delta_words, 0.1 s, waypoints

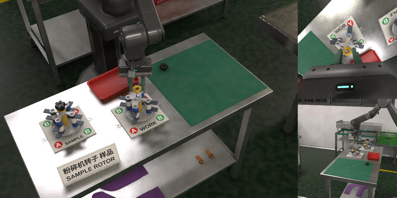R -73 935 928, 1 100 1, -100 1 -2, 31. Base. Camera 1802, -2 73 68, 100 3 0

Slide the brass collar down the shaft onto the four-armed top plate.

R down 15 near 1 tipaway 0 close 8 B500500500
